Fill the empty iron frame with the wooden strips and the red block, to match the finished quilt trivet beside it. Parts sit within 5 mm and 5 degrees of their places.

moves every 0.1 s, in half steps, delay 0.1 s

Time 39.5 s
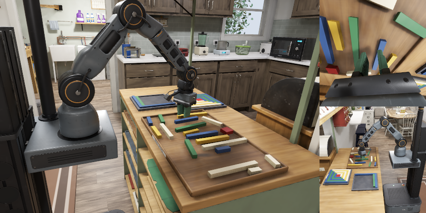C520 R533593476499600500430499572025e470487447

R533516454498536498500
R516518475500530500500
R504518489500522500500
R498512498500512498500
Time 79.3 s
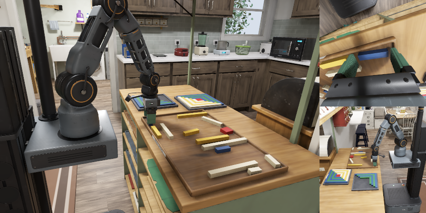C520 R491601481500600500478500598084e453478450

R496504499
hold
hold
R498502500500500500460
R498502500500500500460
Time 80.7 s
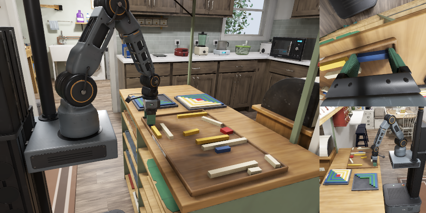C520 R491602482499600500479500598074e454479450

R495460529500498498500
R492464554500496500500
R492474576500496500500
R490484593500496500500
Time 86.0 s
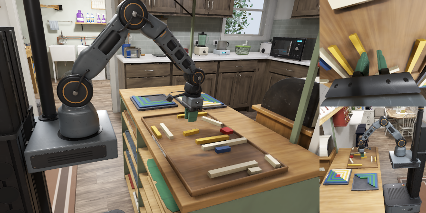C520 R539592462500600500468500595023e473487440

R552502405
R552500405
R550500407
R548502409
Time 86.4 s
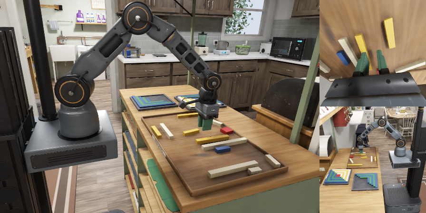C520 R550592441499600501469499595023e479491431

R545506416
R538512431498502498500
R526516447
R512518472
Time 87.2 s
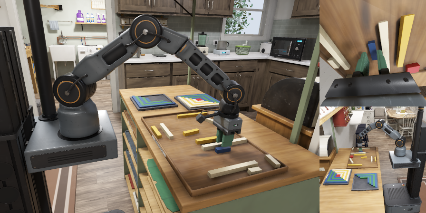C520 R563596420500600500470500595023e487500422

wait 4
R496500501
hold
hold
hold
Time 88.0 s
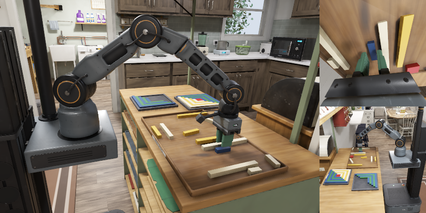C520 R563596420500600499470500595023e487500422

R496520499
R496534499
R496528501
R498512500
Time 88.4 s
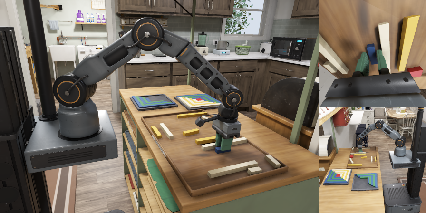C520 R562601420499600499470500595023e489501422

hold
hold
R496500499500500500477
hold
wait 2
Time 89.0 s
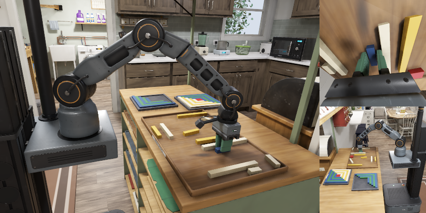C520 R562602420500600499470500595023e489502422

hold
hold
R496498499
R496482501
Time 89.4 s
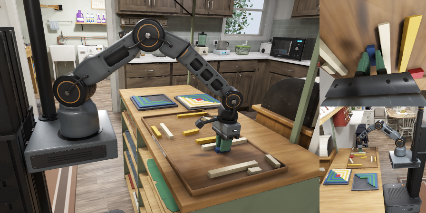C520 R562602420500600499470500595016e489502422

R493466507
R482460527
R471462549
R461470571
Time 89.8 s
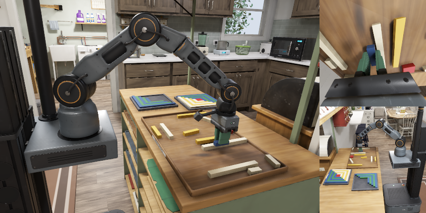C520 R560595424500600499470501595016e486498423

R453482586
R450492593
R450498595502498500500
R450500593
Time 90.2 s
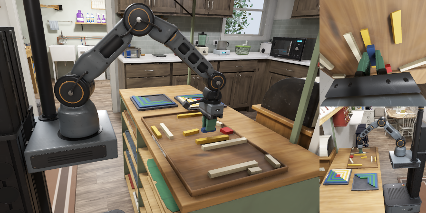C520 R551591443500600499469501595016e480491431

R448502593
R448502595
R450502595
R450500593
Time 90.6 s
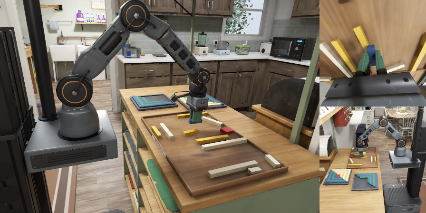C520 R541592464500600500469500595016e474488440

R450500591
R448500593500498502500
R450500593
R452502593
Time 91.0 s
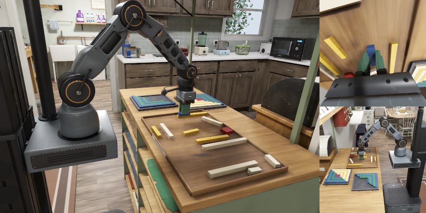C520 R531591484499600499468500595016e470488449

R450502593
R450500595
R450500593
R450500591502498500500
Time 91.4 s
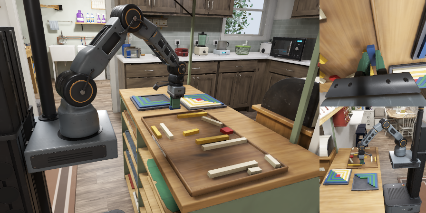C520 R521591505499600499468500595016e466489458

R450500591
R450502593
R450502593
R450502591
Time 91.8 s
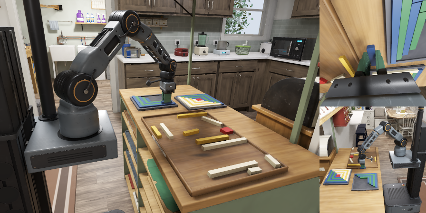C520 R511591526499600500467500595016e462493468

R450500591
R453502588500498500500
R454506582
R462512565
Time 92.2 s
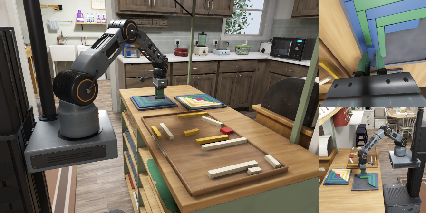C520 R501592545499600499467500594016e459500478

R471516549
R484518527
R491518508
R496512499
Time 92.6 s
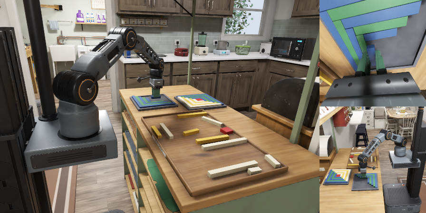C520 R496595555499600499467500594016e457508485

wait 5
R497500496
hold
hold
hold
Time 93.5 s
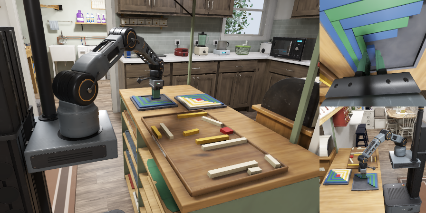C520 R496596555499600500467500594016e457508485

R497514496
R497526494
R494526491
R492516489500500500510
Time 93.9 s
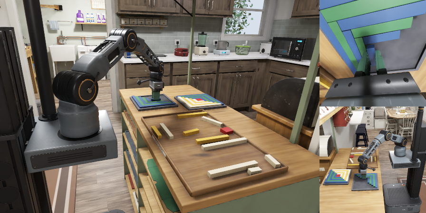C520 R496599554499600500467500594016e458510486

R494508491500500500506
R497504496500500500509
hold
hold
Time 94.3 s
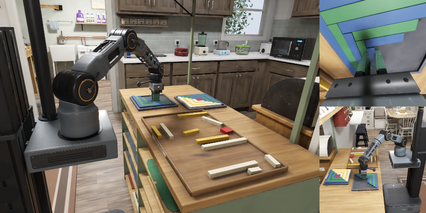C520 R496601553499600500467500594019e458510486

hold
R497500496500500500525
R504486489
R516472475
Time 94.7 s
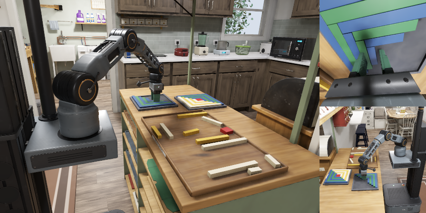C520 R496600553499600500466500594039e458510486

R535466454
R552470435500498498500
R563478425500496500500
R568486418500496500500
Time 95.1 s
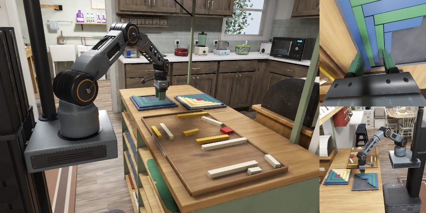C520 R505594543500600500465500594048e460503480

R570494416
R569498414500498498500
R569502414
R568500416500498500500
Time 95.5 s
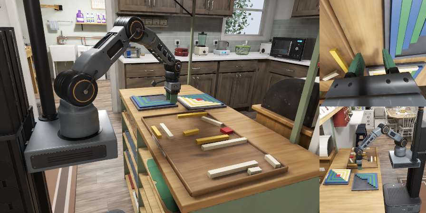C520 R521592525500600500464500593048e466498471

R568500416500496500500
R568502416
R570502418
R568500418498498500500
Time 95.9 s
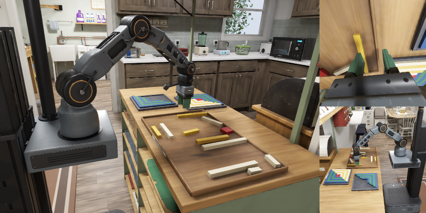C520 R536592507499600500462499592048e473498462

R569500414498496498500
R569500414500496498500
R568500416
R570502416500498500500
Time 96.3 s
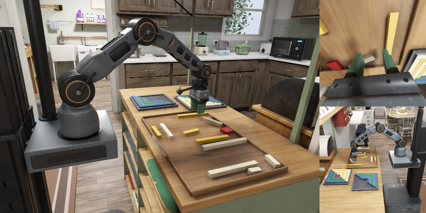C520 R552592489500600500460500591048e480500454

R568500418
R568502416500498500500
R564502419500496498500
R557504424
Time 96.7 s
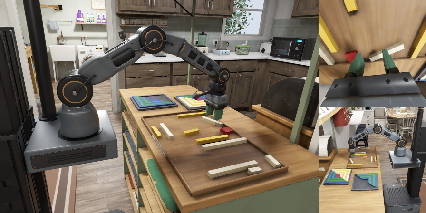C520 R567592471499600500458499591048e488506446

R545510438500498500500
R533516452500498500500
R516520473
R502516489500498498500
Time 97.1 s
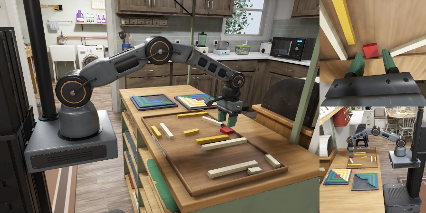C520 R577595459499600500456499590048e495515440

R495510497
hold
hold
hold
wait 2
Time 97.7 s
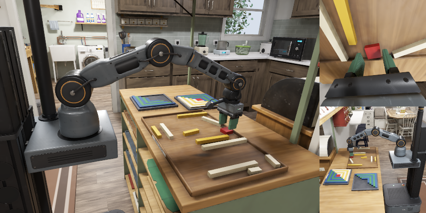C520 R578596458499600500456500590048e496517440

R494500501
hold
hold
hold
R494518499
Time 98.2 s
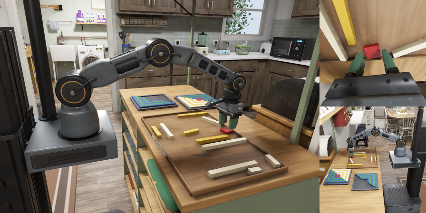C520 R578596459499600500456500590048e496517440

R494534499
R494530499
R494512499
hold
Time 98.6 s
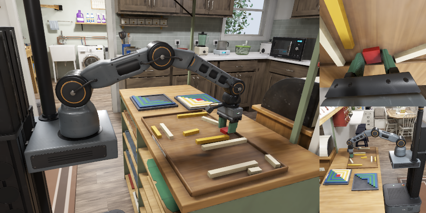C520 R578601459499600500456500590048e497519440

hold
R493500497500500500460
R493500497500500500460
R493500497500500500460
R494500499500500500460
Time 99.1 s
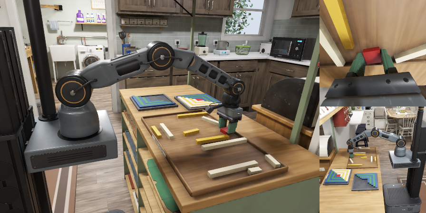C520 R578602459499600500456500590040e497519440

R494500499500500500490
R494500499500498500490
R491498497500498500490
R492482499
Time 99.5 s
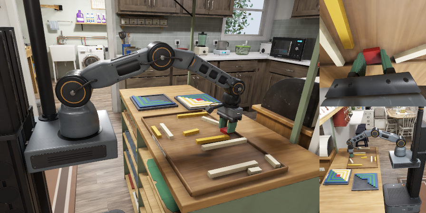C520 R578602459499600500455500589038e497520441

R488466504
R473458523500502498500
R456460543
R440470566500502500500
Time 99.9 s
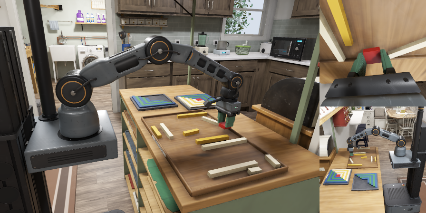C520 R575595462500600500456500590038e495515441

R429484578
R424494583500504500500
R424498583
R424500583
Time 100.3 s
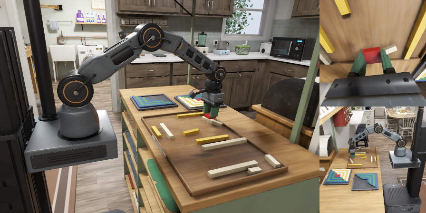C520 R560591479500600499458501591038e487504448

R424500583500502502500
R424500583
R424500583500504500500
R426500581
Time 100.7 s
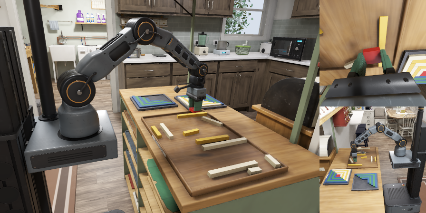C520 R545591498500600499459501591038e479500457

R424500581502502500500
R424500583502502500500
R426502581
R426502583500502502500
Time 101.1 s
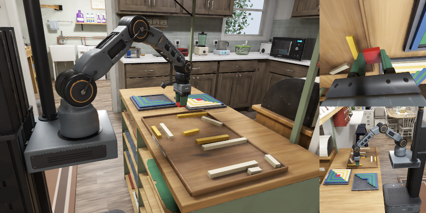C520 R530591516500600500461500592038e472498465

R424500583500504502500
R426500581
R424500583502502500500
R426502581500502500500
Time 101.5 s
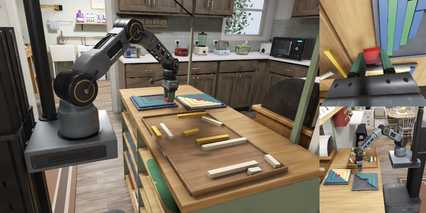C520 R514591535499600500463500593038e465500473

R426502581500502500500
R427504578
R431504574502502500500
R444510557502504500500
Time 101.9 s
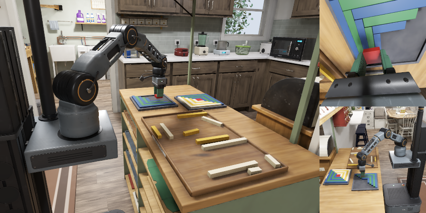C520 R499592553499600499464500593038e459505483

R458516543
R477520522500502500500
R489518506500502500500
R496510499
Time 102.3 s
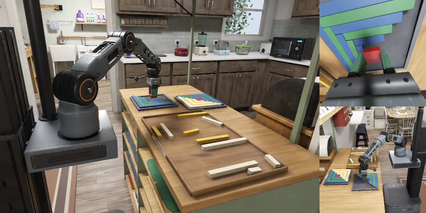C520 R492595561499600499466500594038e455512488

R497504496
hold
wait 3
R497500494
hold
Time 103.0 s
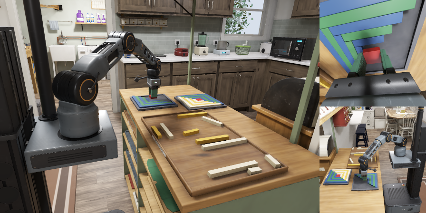C520 R492596561499600500466500594038e455512489

hold
hold
R497514496
R497526494
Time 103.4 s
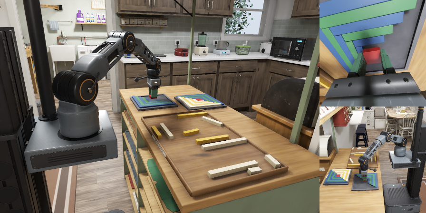C520 R492596561499600500466500594038e455512489

R494526491
R494516487500500500510
R494508491500500500506
R497504496500500500509
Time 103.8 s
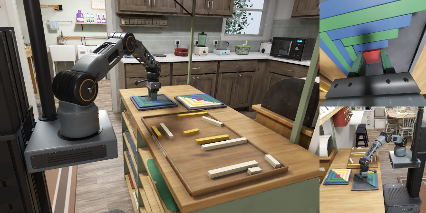C520 R492600559499600500466500594038e456513489

hold
hold
hold
R497500496500500500475
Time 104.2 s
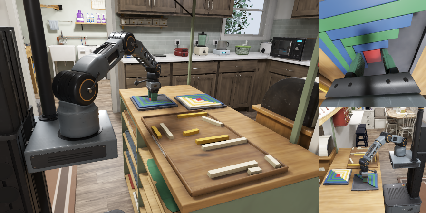C520 R492601559499600499466500594047e456513489

R502486488
R510472472
R524466448
R535470426500502500500
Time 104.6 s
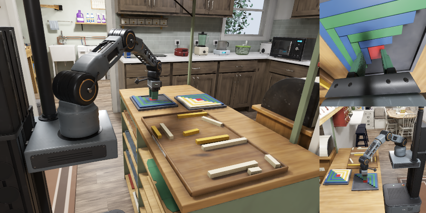C520 R494597556499600500466500594036e456510487

R543478412
R546486406
R547494401500502498500
R545498404
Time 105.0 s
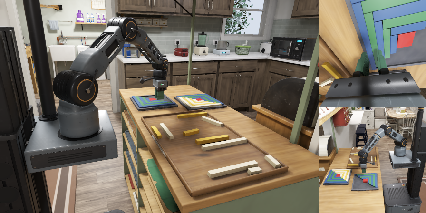C520 R503592537499600500467500594022e459499477

R547500403
R549500403
R547502401500502500500
R545502404
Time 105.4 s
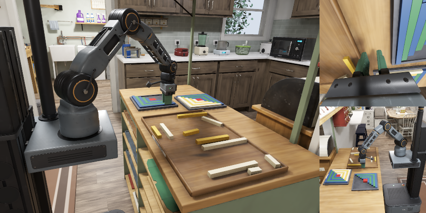C520 R514592516500600500468500595022e462492466

R546500406
R548500405
R547500403498502500500
R547500403
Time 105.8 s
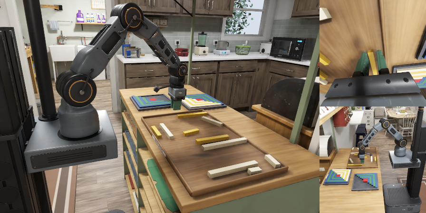C520 R524592496499600500469499595022e466488456

R545500404
R547500403500502498500
R547500403
R548502405
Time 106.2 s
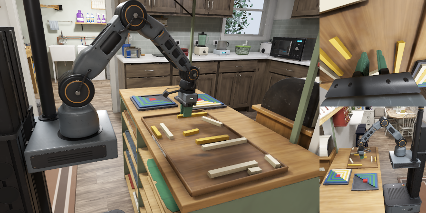C520 R535592475500600500470500595022e471488447

R547502403
R547502403498502500500
R547500403
R546500406
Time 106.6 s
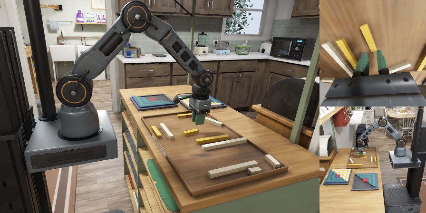C520 R546592454499600500471500596022e476489438

R546500406
R545500404500502498500
R547500403
R547502403
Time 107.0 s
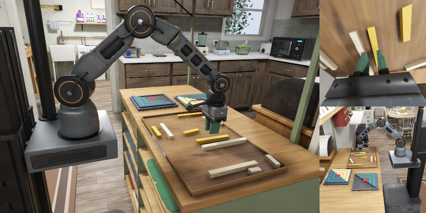C520 R556592433500600500471500596022e481493429

R546502406500502500500
R545500404
R546500406
R546502406
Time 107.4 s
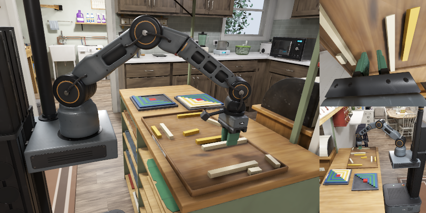C520 R567592413499600500472499596022e487500420

R544504408
R539506415500502500500
R530510432
R520516448498502498500
